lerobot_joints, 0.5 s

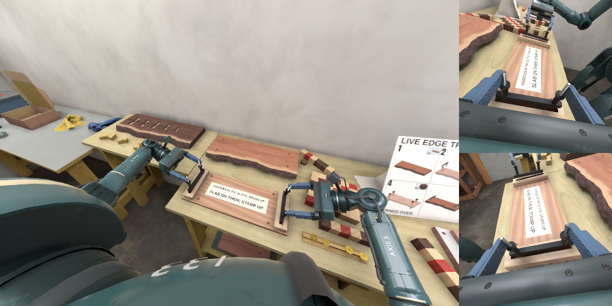R joints 21 15 -15 86 -99 85 -74, 463 -57 102, -2 90 -44, 100 3 2, 100. L joints 27 43 -12 52 -65 104 -102, 450 338 102, 0 -96 -27, -100 -1 3, 101. Torso joints 480. Base. Camera 107 32 576, 70 28 -66, 38 -93 0
{"right_j1.pos": 21.4, "right_j2.pos": 15.3, "right_j3.pos": -14.8, "right_j4.pos": 86.3, "right_j5.pos": -98.6, "right_j6.pos": 85.3, "right_j7.pos": -73.7, "right_grip.pos": 91, "left_j1.pos": 27.2, "left_j2.pos": 42.9, "left_j3.pos": -12.5, "left_j4.pos": 51.9, "left_j5.pos": -64.6, "left_j6.pos": 103.9, "left_j7.pos": -101.6, "left_grip.pos": 91, "t1.pos": 480.2, "forward.pos": 0.0, "left.pos": 0.0, "turn_left.pos": 0.0}

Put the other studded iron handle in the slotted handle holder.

{"right_j1.pos": 21.3, "right_j2.pos": 15.2, "right_j3.pos": -14.9, "right_j4.pos": 85.6, "right_j5.pos": -98.6, "right_j6.pos": 85.0, "right_j7.pos": -74.6, "right_grip.pos": 84, "left_j1.pos": 27.3, "left_j2.pos": 42.5, "left_j3.pos": -12.8, "left_j4.pos": 50.8, "left_j5.pos": -64.9, "left_j6.pos": 103.9, "left_j7.pos": -102.6, "left_grip.pos": 84, "t1.pos": 480.3, "forward.pos": 0.1, "left.pos": 0.2, "turn_left.pos": 0.0}
